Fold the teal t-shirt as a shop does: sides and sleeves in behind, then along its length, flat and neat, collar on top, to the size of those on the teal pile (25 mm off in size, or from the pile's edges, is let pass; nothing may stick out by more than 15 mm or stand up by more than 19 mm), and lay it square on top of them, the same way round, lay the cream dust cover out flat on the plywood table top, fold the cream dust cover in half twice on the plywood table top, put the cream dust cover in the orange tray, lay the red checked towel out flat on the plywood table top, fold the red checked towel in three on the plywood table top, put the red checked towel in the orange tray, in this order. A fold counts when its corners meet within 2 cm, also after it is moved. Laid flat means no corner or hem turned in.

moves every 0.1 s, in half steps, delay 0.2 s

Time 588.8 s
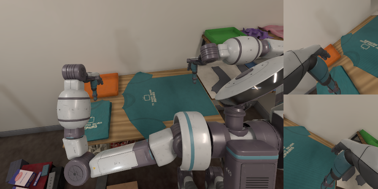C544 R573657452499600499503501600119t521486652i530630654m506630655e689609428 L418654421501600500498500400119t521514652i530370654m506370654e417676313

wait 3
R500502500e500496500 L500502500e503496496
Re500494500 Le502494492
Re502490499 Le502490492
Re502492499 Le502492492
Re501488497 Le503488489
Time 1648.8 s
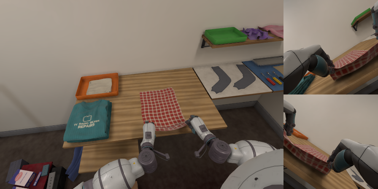C544 R559700386484576563481435574000t519550653i530564655m504560653e688684309 L497700380498576565502565424000t523450654i531433656m507442653e395682270

R497490527476500495500 L497490527475500500500
R496490530476500495500 L496490530477500499500
R496490530478500494500 L494490531477500499500
R496490534477502492500 L495490532477500499500
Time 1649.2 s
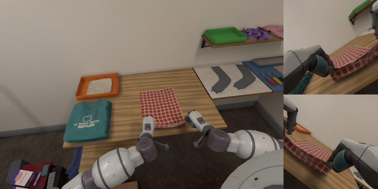C544 R558698391487586550479449583000t519551653i530564655m504560653e685679317 L496698385498586552502552414000t523450654i531433656m507442653e396677278

R496492534477502492500 L496492534477500499500
R496492537476500495500 L497492536477500499500
R496494537476500495500e478474535 L497492536477500499500e514472545
R496492537476500495500 L496492537477500499500
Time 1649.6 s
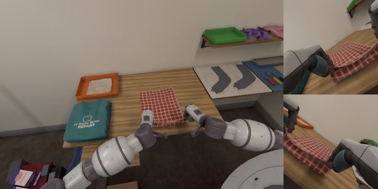C544 R558697397491593535477464590000t519551653i530564655m504560653e680675324 L495697392499593537503537407000t523450654i531433656m507442653e399673286

R496494537478500494500 L496494537475500500500
R496496539478500494500 L496496537475500500500
R495496540478500494500 L496496539477500499500
R496496539478500494500 L495498540478500498500
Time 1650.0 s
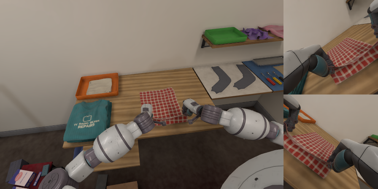C544 R557696404495598520476480595000t519551653i530564655m504560653e675671331 L495696398499598520502520402000t523450654i531433656m507442653e403668295

R494498538478500494500 L496500537478500498500
R496502537478502494500 L496500537479500500500
R494504538479502496500e465482531 L497502536479500500500
R496506539481500495500 L496504539479500500500
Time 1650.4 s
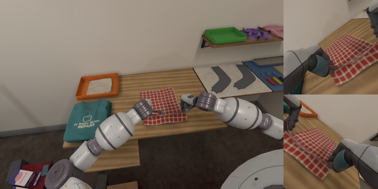C544 R556696411499600504475496597000t519551653i530564655m504560653e668669338 L494696405500600505502505400000t523450654i531433656m507442653e407666303

R495506540481500495500 L496508537479500500500
R495510540481500495500 L495512540479500500500e528486537
R495512540481500495500 L495512540481500499500
R496516541481500495500 L496514539481500499500
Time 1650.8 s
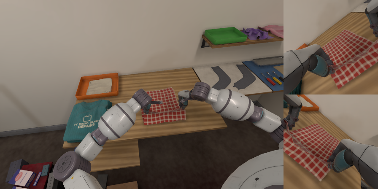C544 R555697418502599489476511596000t519551653i530564655m504560654e660666344 L493697412500599489502489401000t523450654i531433656m507442653e414663311

R496514541481500495500 L496514539481500499500
R496514537484500495500 L497516536482500501500
R495514532486500496500 L495514532485498502500
R498510524489502497500 L497510523489498501500
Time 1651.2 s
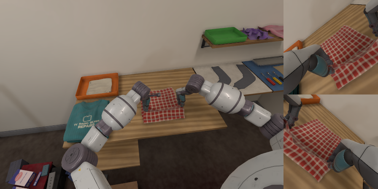C544 R554700425506597476476525594000t519551653i530564655m504560654e651665349 L493700419501597476502476403000t523450654i531433656m507442653e421662318

R496506518492500498500 L497506515493500499500
L498502508
hold
hold
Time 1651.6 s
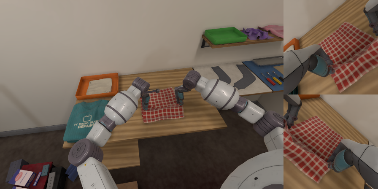C544 R553702429507595470476531592000t519552653i530564655m504560654e646664352 L492702423501595469502469405000t523450654i531433656m507442653e425661322

L502500499
hold
hold
hold
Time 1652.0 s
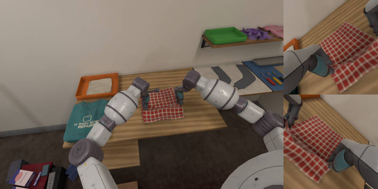C544 R553702429507595470476531592000t519552653i530564655m504560654e646664352 L492702423501595470502470405000t523450654i531433656m507442653e425661322

R501502502497502499500 L498500501496500500500
R500502504495502498500 L497502504494500501500
R499502507492502498500 L497504506491498500500
R499504510489502497500 L498506508488498500500
R498506513488502495500 L496504509486498499500
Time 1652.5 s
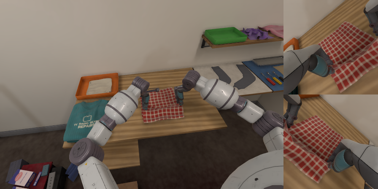C544 R553702429508594468477533592000t519552653i530564655m504560654e644664353 L492702423500595467502467406000t523450654i531433656m507442654e427661323

R498506513486502496500 L495504512486498499500
R498506513486502496500 L493506513484498500500
R498506513484504495500e467486514 L492506511484498500500
R498506513484504495500e463482516 L495506512484498500500
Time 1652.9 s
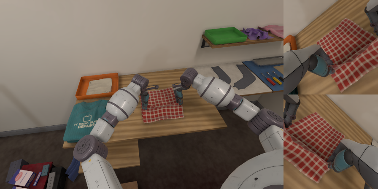C544 R553703431509591459479542588000t519552653i530564655m504560654e639662355 L491703424502591458504458409000t523450654i531433656m507442654e432659327

R499504514485504494500 L494506510484498500500
R498504513488502495500 L496506509487500501500
R499504510489502497500 L495506507487500501500
R498504505490502499500 L497504506491498500500
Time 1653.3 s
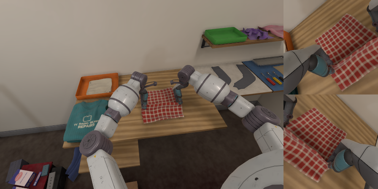C544 R553704433511585449483552584000t519552653i530564655m504560654e631659358 L490704426503585448504448415000t523450654i531433656m507442654e438657331

R500502504495502498500 L498502505494498501500
R499502503497500499500
L500500500
hold
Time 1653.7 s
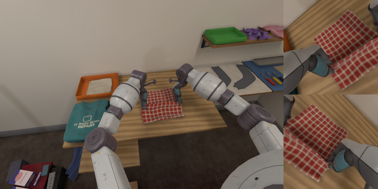C544 R552705434511582444485557581000t519552653i530564655m504560654e628659359 L489705427503582443505443418000t523449654i531433656m507442654e441656333

hold
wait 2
R501502502 L499502503
R500502504
R499504507 L498504505
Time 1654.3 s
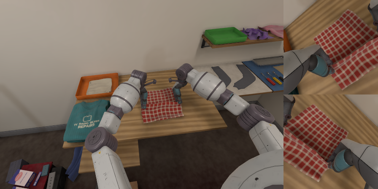C544 R552705434511582444484557581000t519552653i530564655m504560654e628659359 L489705427503582443505443418000t523449654i531433656m507442654e441657333

R500506509502500499500 L498506508502500499500
R499510510503500501500 L499510510
R500510512503500501500 L499510510503500501500
R498510513503500501500 L499510510503502501500
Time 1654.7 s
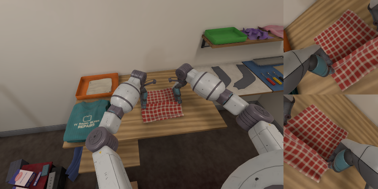C544 R552706436511582445484557581000t519552653i530564655m504560654e626659359 L489706428503582443505443418000t523449654i531433656m507442654e442657334

R500508512 L497510511504502500500
R500510512503500501500 L497510511
R498510513 L497510511
R497510511503498501500 L499508510503500501500
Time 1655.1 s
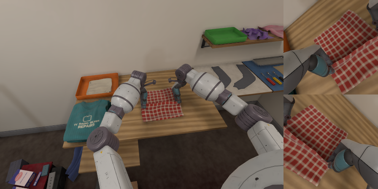C544 R552708438511583446484555582000t519552653i530564655m504560654e625659359 L489708431503583445504445417000t523449654i531433656m507442654e443658334

R499508510503498501500 L499508507504500500500
R499506507 L498506505
L500504504
R499502503502500499500
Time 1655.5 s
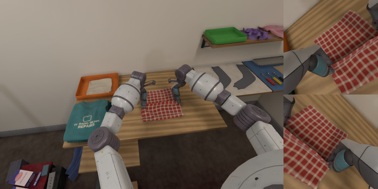C544 R552710440511584447483554583000t519552653i530564655m504560654e624660360 L489710432503584447504447416000t523449654i531433656m507442654e443658334

L501500502
hold
hold
hold
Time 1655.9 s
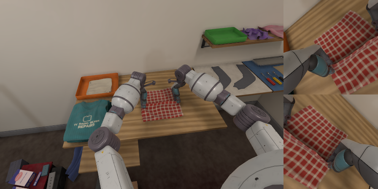C544 R551710441511585448483553583000t519552653i530564655m504560654e624660360 L489710433503585447504447416000t523449654i531433656m507442654e444658334

hold
Lt503461481
Rt505524489i499481492m502497496 Lt502473487i498519491m500502496
Rt503501497i500503499m501509499 Lt499497496i498501497m499488500
Rt502485500i498509498m502519501 Lt498514499i498485500m499483500
Rt501482501i497518499m501518501 Lt498518500i498486499m500482501
Rt502481502i498519499m501514501 Lt499518502i499487500m500484502
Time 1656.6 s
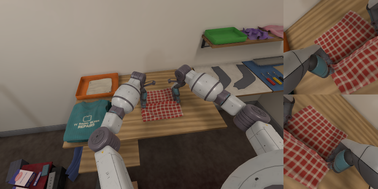C544 R551710441511585448483553583000t520549651i531567655m505569653e624660360 L489710433503585447504447416000t522450652i530429654m506432653e444658334

Rt500492501i500510501m500505501 Lt500508500i500497499m500492501
Rt500499500i500502500m500501500 Lt500501500
Rm500499500
Ri500498500
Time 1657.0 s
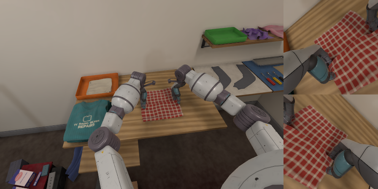C544 R551710441511585448483553583028t522533653i530582654m506582654e624660360 L489710433503585447504447416028t521466653i530418654m506418654e444658334

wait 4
R499500503 L499500503
R500500504
R500500504 L500500504
R500500504 L499500503
L500500504
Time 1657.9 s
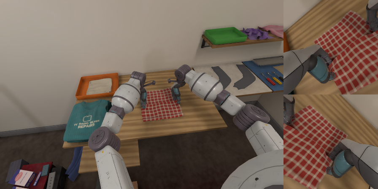C544 R551710441511585448483553583026t522534653i530581654m506581654e623660360 L489710433503585447504447416027t521466653i530418654m506418654e444658335

Le498492501
hold
hold
hold
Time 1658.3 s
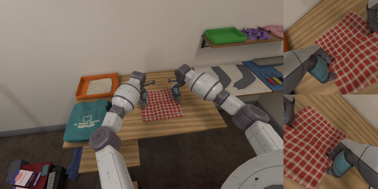C544 R551710442511585448483553583026t522534653i530581654m506581654e623660360 L489710434503585447504447416027t521466653i530418654m506418654e445657335

R498500505 L497500504
R499500510 L498500508
R498498517 L498500517
R497498520501502502500 L498498522
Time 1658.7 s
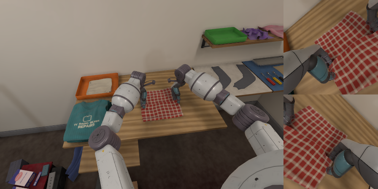C544 R551710443511585448483553583026t522534653i530581654m506581654e622659360 L488710435503585447504447416027t521466653i530418654m506418654e445657335

R496496525 L498496524501498502500
R497496527 L496494525
R496490530 L496492530
R497488527 L496488530502500499500
